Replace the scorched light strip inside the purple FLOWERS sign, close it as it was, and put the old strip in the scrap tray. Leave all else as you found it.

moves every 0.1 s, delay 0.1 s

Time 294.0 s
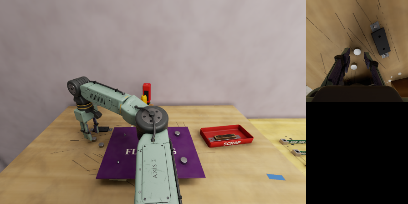C529 R427614384500600500547500588040e501564333

R500499500
R500501500
R500508500
R500515501
R501517501
R501515500
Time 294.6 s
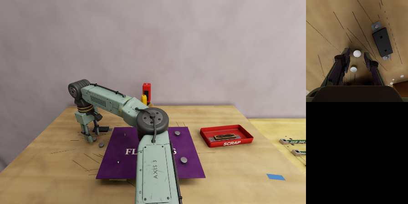C529 R427618384500600500547500588040e501565333

R500509499
hold
R500500500
R500500500500500500472
hold
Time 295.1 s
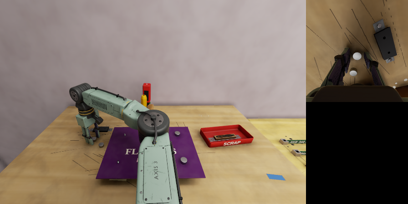C529 R427621384500600500547500588040e502568333

hold
hold
hold
hold
hold
